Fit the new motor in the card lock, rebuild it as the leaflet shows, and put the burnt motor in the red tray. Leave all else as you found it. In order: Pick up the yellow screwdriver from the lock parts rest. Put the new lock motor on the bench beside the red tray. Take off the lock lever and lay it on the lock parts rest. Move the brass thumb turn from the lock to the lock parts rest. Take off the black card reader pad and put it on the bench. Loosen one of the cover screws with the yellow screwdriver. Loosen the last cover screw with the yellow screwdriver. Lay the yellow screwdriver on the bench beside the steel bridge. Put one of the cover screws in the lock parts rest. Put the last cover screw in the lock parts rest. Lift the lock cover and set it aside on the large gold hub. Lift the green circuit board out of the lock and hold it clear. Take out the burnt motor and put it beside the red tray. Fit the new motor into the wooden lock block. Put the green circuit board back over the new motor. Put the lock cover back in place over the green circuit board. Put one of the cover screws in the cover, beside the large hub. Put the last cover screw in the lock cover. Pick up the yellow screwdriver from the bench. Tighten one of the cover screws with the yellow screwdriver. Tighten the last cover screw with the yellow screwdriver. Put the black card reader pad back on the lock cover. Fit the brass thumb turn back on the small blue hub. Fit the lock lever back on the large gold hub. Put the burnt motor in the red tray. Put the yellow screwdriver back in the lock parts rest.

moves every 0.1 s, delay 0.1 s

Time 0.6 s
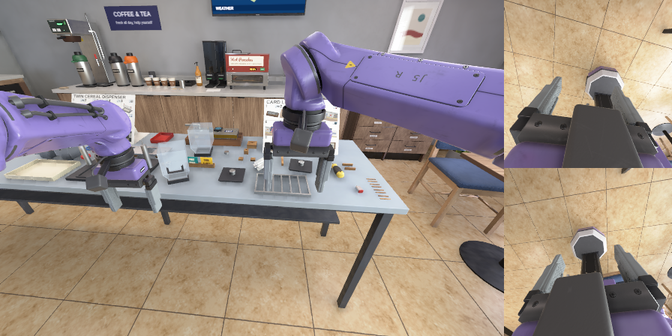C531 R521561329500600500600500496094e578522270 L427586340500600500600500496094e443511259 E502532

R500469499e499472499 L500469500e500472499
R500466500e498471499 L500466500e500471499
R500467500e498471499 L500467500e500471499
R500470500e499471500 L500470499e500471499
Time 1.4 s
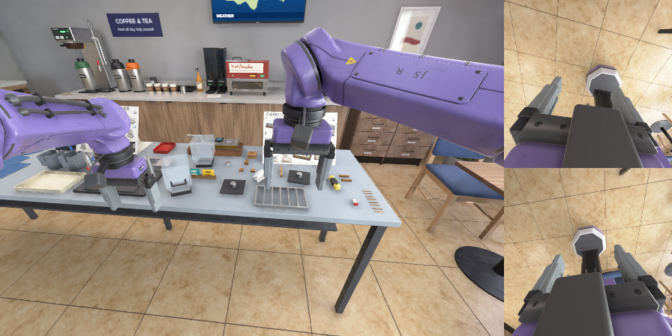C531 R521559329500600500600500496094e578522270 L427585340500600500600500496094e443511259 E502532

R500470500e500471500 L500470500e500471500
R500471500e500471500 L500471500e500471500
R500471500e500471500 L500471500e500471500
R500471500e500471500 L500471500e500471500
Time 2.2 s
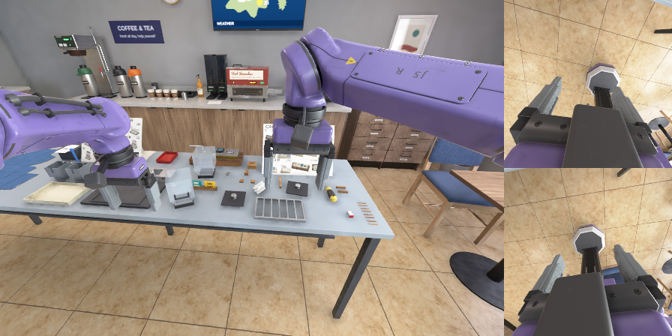C531 R521559329500600500600500496094e578522270 L427585340500600500600500496094e443511259 E502532

R500473500e501473500 L500473500e500472500
R500478500e502474501 L500478500e500473501
R500483500e503479501 L500483500e500478502
Re502487501
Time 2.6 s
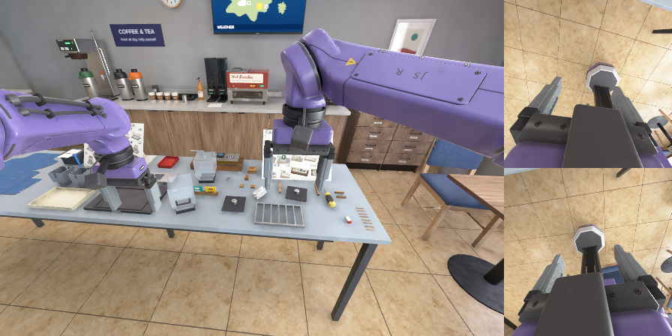C531 R521560329500600500600500496094e578522270 L427586340500600500600500496094e443511259 E502532

hold
hold
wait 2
L501501499499500500500
L503507495497502499500e494500502
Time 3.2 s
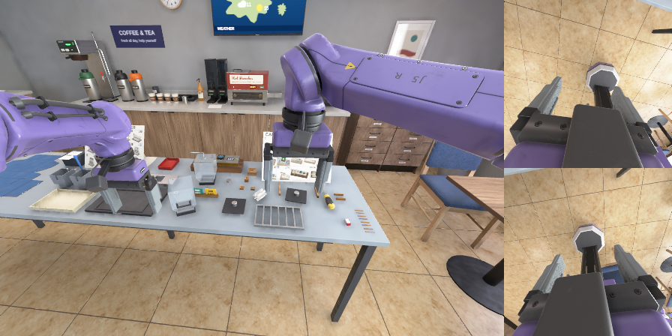C531 R521561329500600500600500496094e579522270 L427586339500600500600500496094e443512259 E502532

L507516488493504497500e487501505
L511526480488506495500e478503507
L515534472483509494500e469505510
L518538464480512493500e460508513
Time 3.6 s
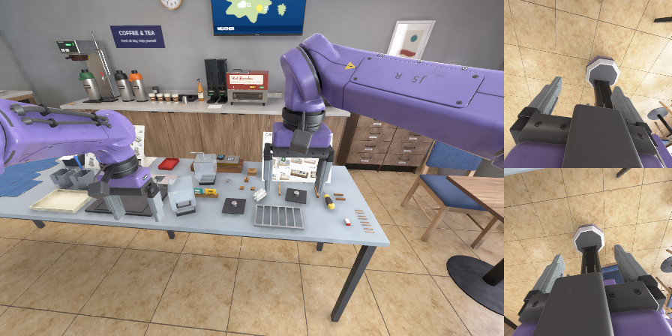C531 R521561329500600500600500496094e578522270 L430593334504599489599495491094e437512261 E502532

L522538458478516492500e453512514
L524536453478519491500e446517514
L524531451479523490500e441523514
L522524452483526490500e436528511
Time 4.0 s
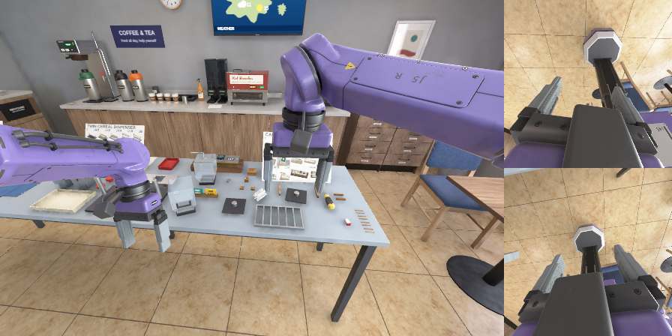C531 R521561329500600500600500496094e579522270 L438605320508593464595482474094e421517266 E502532

L518516456487527490500e434534508
L513509462493528491500e434540504
L507503470499527492500e435545499
L501498480506525493500e438549494
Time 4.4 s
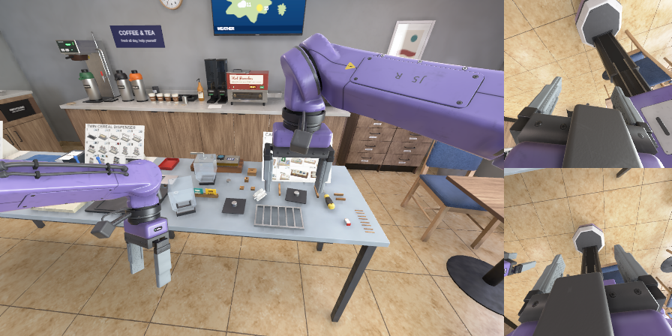C531 R521561329500600500600500496094e579522270 L443610307504588452580469449094e400528267 E502532

L495494489512521494500e442552489
L489491497517516495500e448552484
L484489504520511497500e454551480
L480488508522507498500e462549478
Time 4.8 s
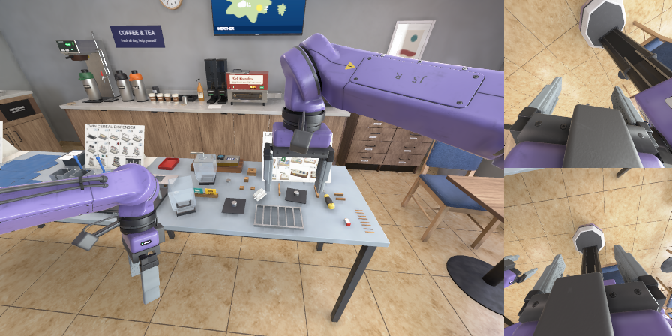C531 R521561329500600500600500496094e579522270 L440608305501594467566475429094e383545263 E502532

L478487511522503499500e468546477
L477487511520500500500e475540478
L477488511518498501500e480534479
L479490509515497501500
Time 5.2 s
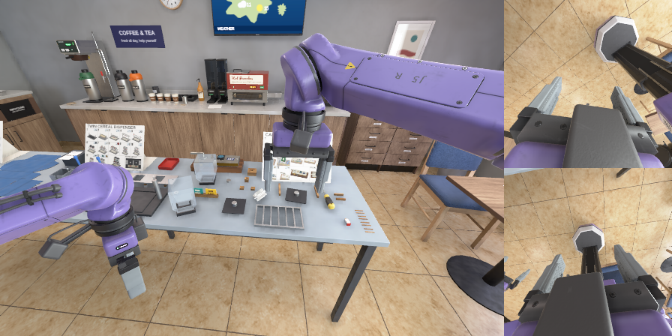C531 R521561329500600500600500496094e579522270 L434604308501599487564489424094e375556257 E502532

L484492506511497501500
L490495504507497501500
hold
hold
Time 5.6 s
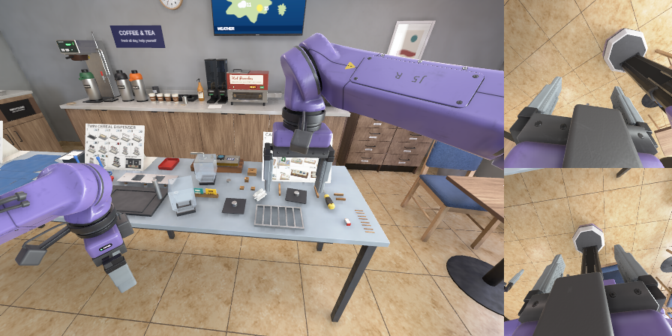C531 R521561329500600500600500496094e579522270 L429602310500600499567499425094e371563252 E502532

L500499500
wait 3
L500500500
R501501501501501500500
R503503504502503499500
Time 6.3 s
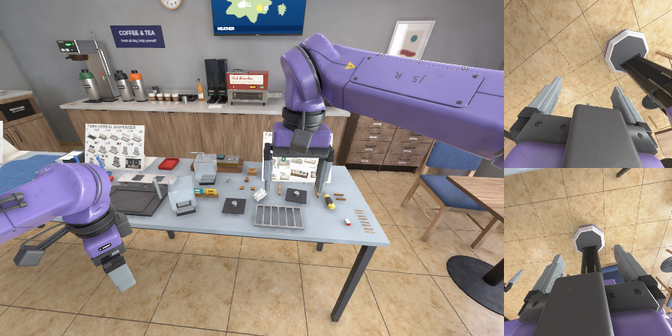C531 R521561329500600500600500496094e579522270 L429601310500600500567500426094e371563252 E502532

R505506507503505498500
R507509510505507498500
R509512513506509498500
R511514516508511497500
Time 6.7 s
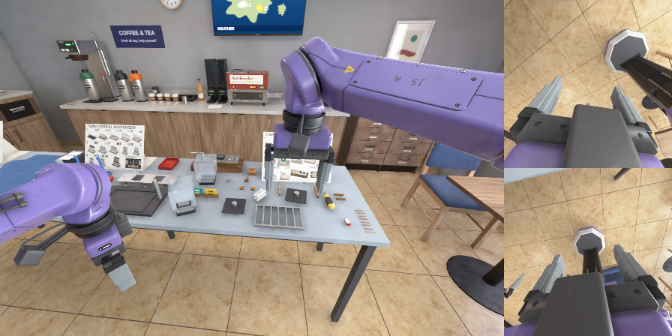C531 R523563331502600504600499490094e580523270 L429601310500600500567500426094e371563252 E502532

R513516518510513497500e510506503
R514518520512515497500
R514519523514516499500
R514521525515517500500
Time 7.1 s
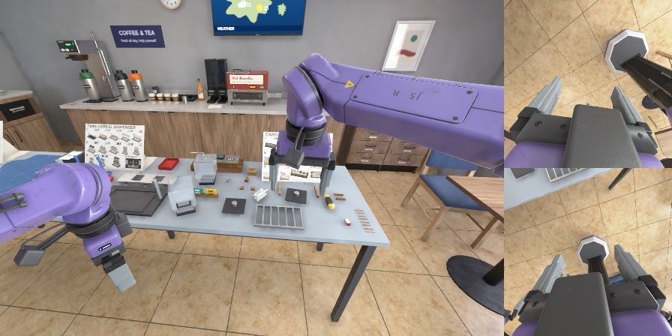C531 R526567336505599512598497478094e582524271 L429601310500600500567500426094e371563252 E502532

R513521526517518501500
R512522526518519503500
R509522526520519505500
R506522526521518509500
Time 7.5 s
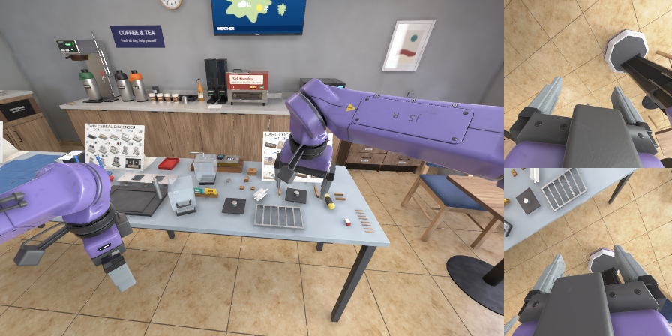C531 R531575346509595530590505457094e587527272 L429601310500600500567500426094e371563252 E502532

R502521525522517512500
R498520524522516516500
R493517522522514519500
R487513520523511524500
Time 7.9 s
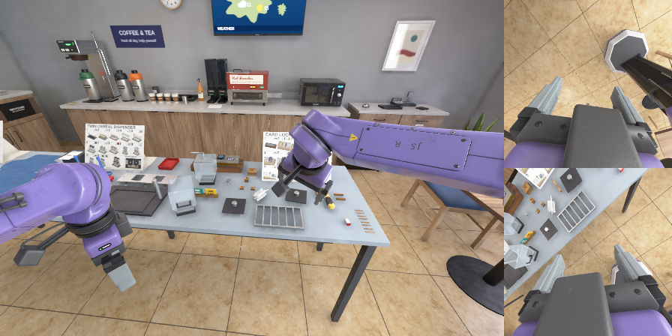C531 R531582354505586551578528444094e594531272 L429601310500600500567500426094e371563252 E502532

R479507517523507528500e525517499
R471497514524502533500e526517496
R463484509524494537500e526517493
R458469503524486538500e527517490
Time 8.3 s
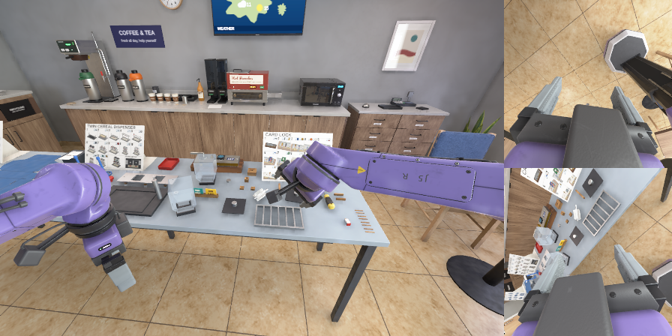C531 R526585359489572569562559448094e599535272 L429601310500600500567500426094e371563251 E502532

R456455495525478536500e527516488
R457445485525471531500e526515486
R460441473525465525500e525514485
R466442460524461518500e523513484
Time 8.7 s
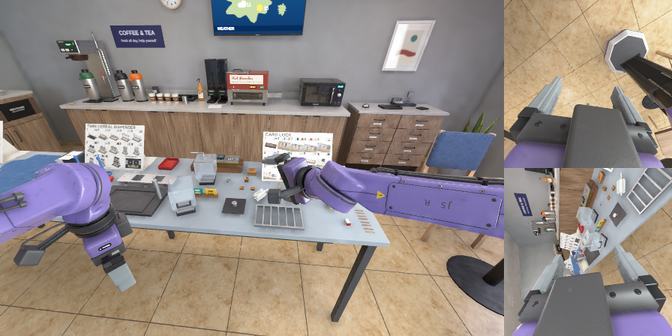C531 R511570358447536577536591483094e609541268 L429601310500600500567500426094e371563252 E502532

R472449449523459512500e522513483
R479461439521458506500e521513483
R487475432519458501500e520513483
R496492427516458494500e519513483
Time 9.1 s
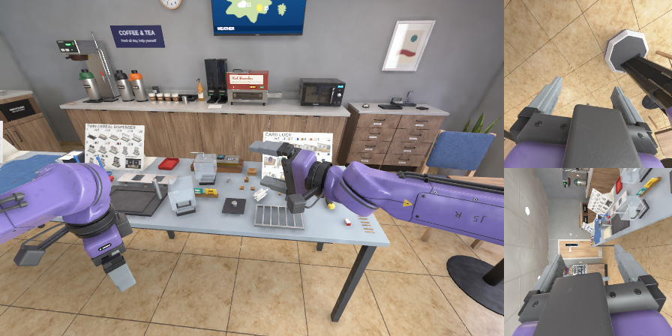C531 R502554343415510552523595519094e616545262 L429601310500600500567500426094e371563252 E502532

R505508426513460488500e518514483
R515522429511462482500e517514483
R524534435510465477500e515513484
R533544442509469473500e514513484
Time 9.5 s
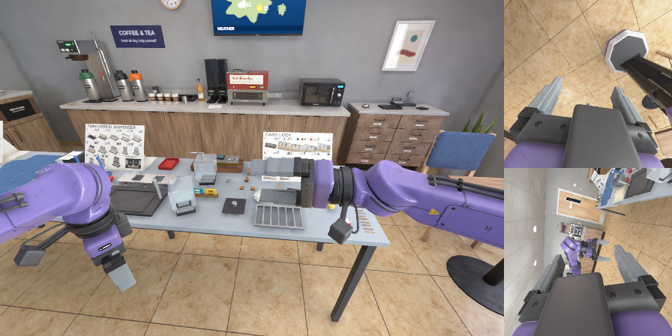C531 R503557319402516514521588542094e622549257 L429601310500600500567500426094e371563252 E502532

R542551451508473469500e513513485
R550555460507477467500e512513485
R557556469506481465500e510512486
R562555478506485463500e509511487
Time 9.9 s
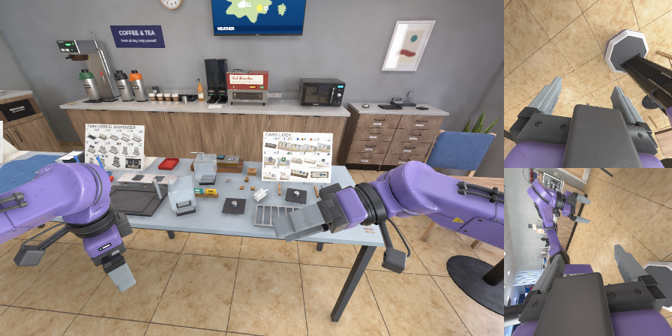C531 R517573304412547489533575557094e626554252 L429601310500600500567500426094e371563252 E502532

R566552486506488463500e508511488
R568547493507492463500e507510489
R569540499507495464500e507510489
R568534503507497466500e506509490
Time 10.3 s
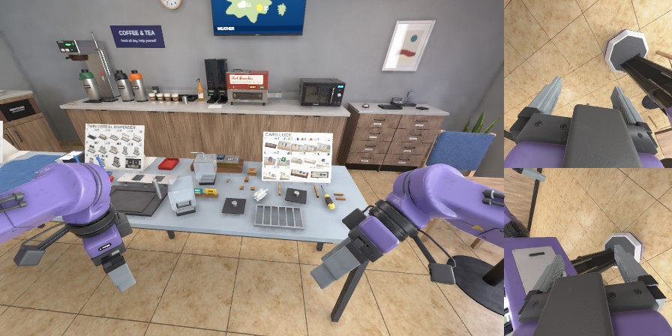C531 R537589299439577484551554567094e629558247 L429601310500600500567500426094e371563252 E502532

R566527506507499468500e505508491
R563522508507500470500e504507492
R558516509507501473500e503506493
R552511509507501476500e503506493
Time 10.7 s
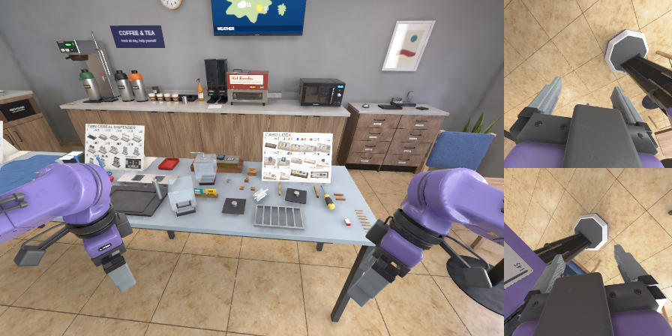C531 R558599301468594490565529570094e631561244 L429602310500600500567500426094e371563252 E502532

R546507508506502479500e502504494
R540505507505502482500e502504495
R533503506504502485500e501503497
R525501505504502488500e501503498
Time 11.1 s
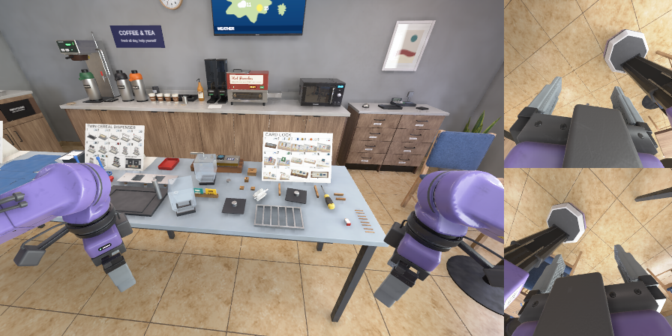C531 R571601303488599496570511570094e631563242 L429601310500600500567500426094e371563252 E502532

R517500504503501491500
R510499502
R505500501
hold
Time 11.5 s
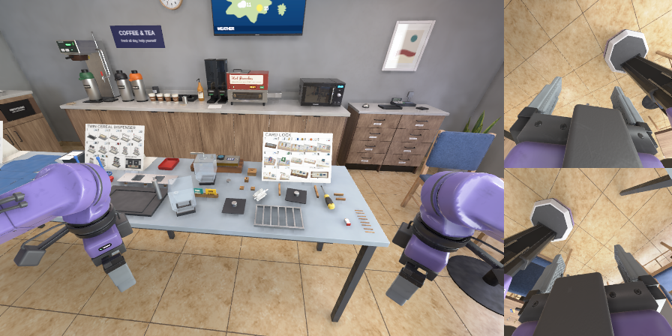C531 R578601304499600500572501569094e632564242 L429601310500600500567500426094e371563252 E502532

hold
hold
R500500500500500500460 L500500500500500500460
R500499500500501500460 L500500500500501500460
R500499500500501500460 L500500500500501499460
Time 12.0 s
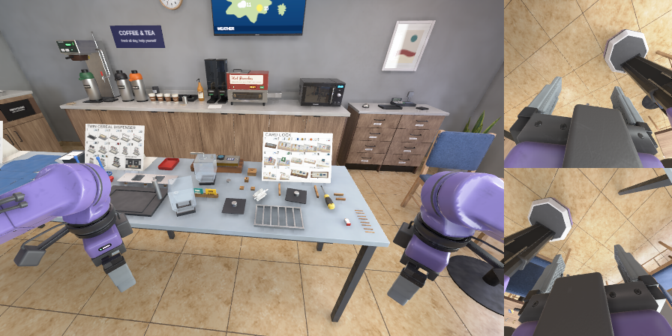C531 R579602304500600500572500569071e632564242 L429602310500600500567500426071e371563252 E502532

R500499500500500500474 L500500500500500499474
R500500500500500500500
L500499500500500500500
hold
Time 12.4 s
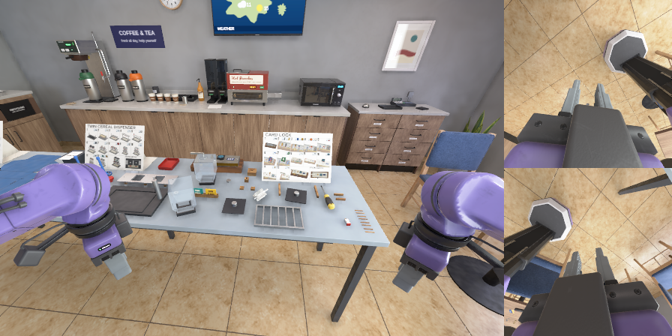C531 R579601304500600500573500569030e632564242 L429601310501600500567499426029e371563251 E502532

hold
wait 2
B500500498
B500500491
B500500481
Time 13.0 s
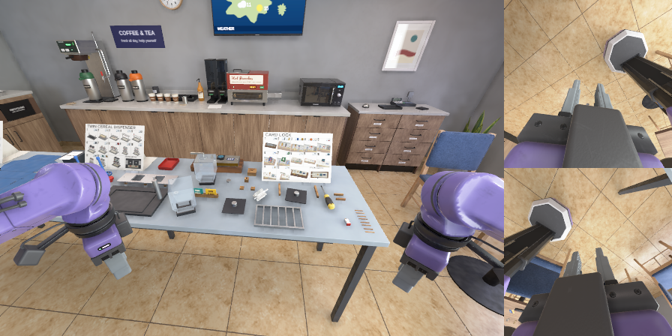C531 R579601304500600500573500569030e632564241 L429601310500600500567500425029e371563252 E502532

B500500470
B500500460
R502500499 L502500500 B500500451
B500500443
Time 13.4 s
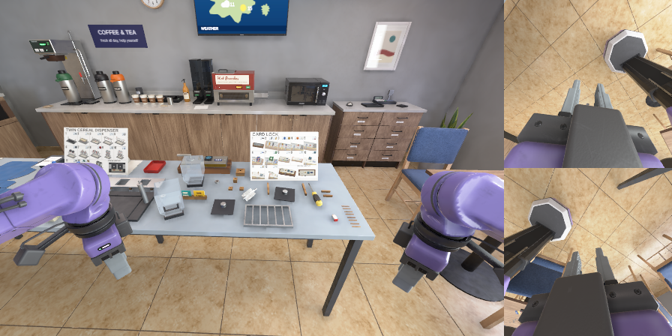C531 R579601304500600500573500569030e632564242 L429601310500600500567500425029e371563251 E503532

B500500436
B500500430
B500500425
R501500499 L501500500 B500500420
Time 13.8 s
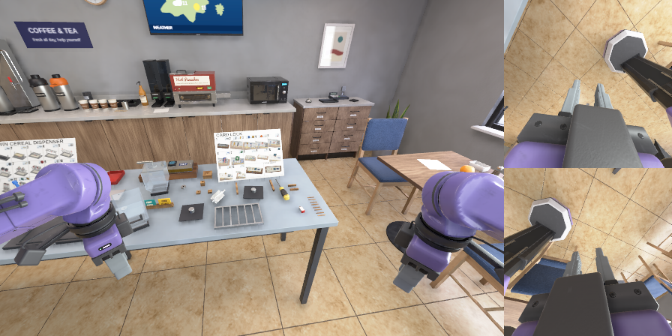C531 R579601304500600500573500569030e632564241 L429601310500600500567500425029e371563252 E502532

B500500417
B500500416
B500500417
B500500418
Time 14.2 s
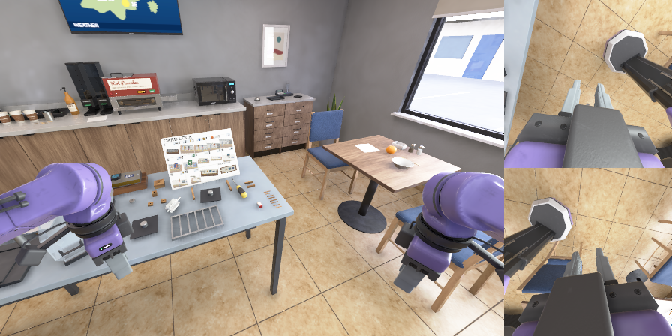C531 R579601304500600500573500569030e633564237 L429602310500600500567500425029e372563256 E502532

B500500420
B500500424
B500500429
B500500436
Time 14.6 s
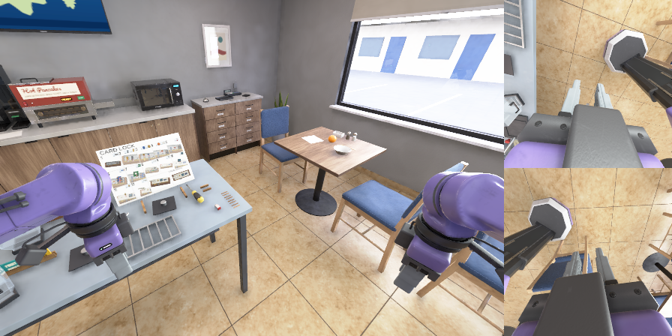C531 R579601304500600500573500569030e633564238 L429602310500600500567500425029e372563255 E502532

R499500500 B500500443
B500500451
B500500459
L498500500 B500500469
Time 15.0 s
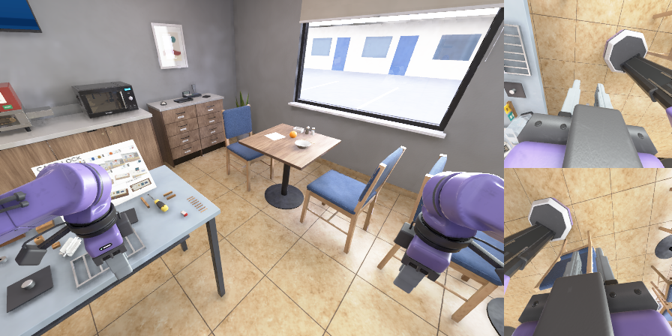C531 R579601304500600500573500569030e632564240 L429601310500600500567500425029e371563253 E502532

B500500480
R499499501 L498500499 B500500490
R498499501
hold
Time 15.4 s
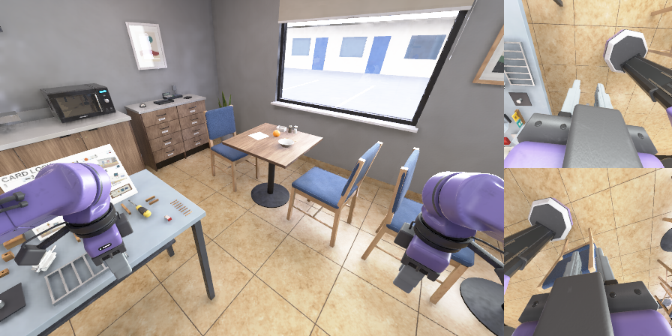C531 R579601304500600500573500569030e632564242 L429601310500600500567500425029e371563251 E502532

hold
hold
hold
hold
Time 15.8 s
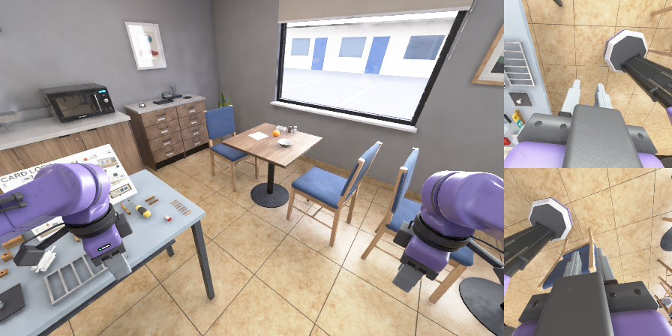C531 R579601304500600500573500569030e632563242 L429602310500600500567500425029e371563251 E502532

B505500504
B513500511
B522500518
B529501525
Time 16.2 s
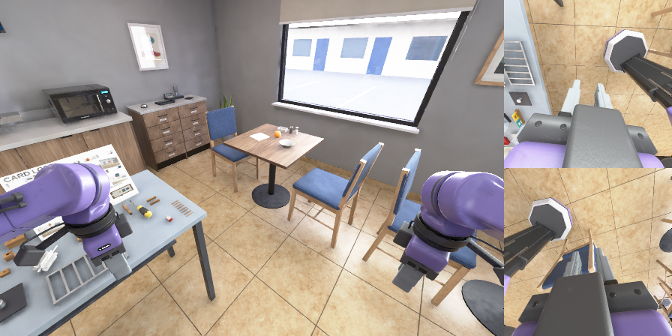C531 R578601305500600500573500569030e632564246 L429601310500600500567500425029e370563253 E502532

L499502504 B537501532
R499501503 B544501537
B551502541
B557502548
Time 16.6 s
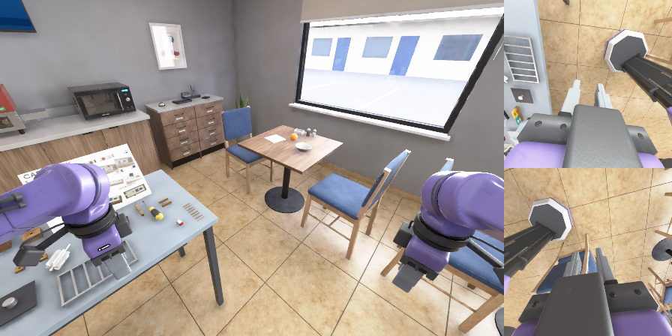C531 R578601305500600500573500569030e631564248 L428601310500600500567500425029e370564252 E502532

R499500502 B562503552
L499501502 B566503555
B569504558
L498500500 B571504559
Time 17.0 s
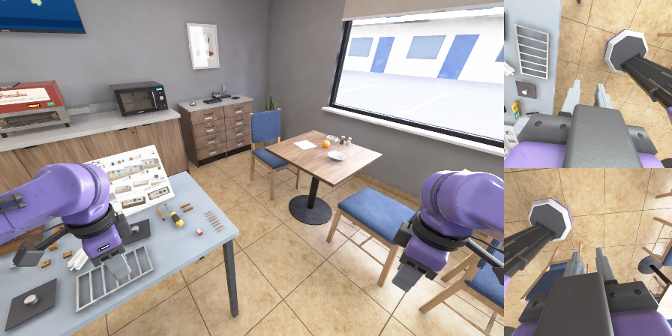C531 R578601305500600500573500569030e631563242 L428601310500600500567500425029e370564251 E502532

B573504561
B574504561
B574505561
R499500501 B572504560
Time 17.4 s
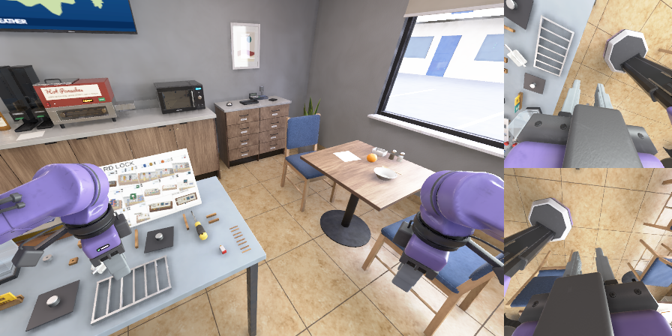C531 R578601305500600500573500569030e631563249 L428601310500600500567500425029e369564252 E502532

B570504557
B567504554
R499499498 B562504552
B557503546
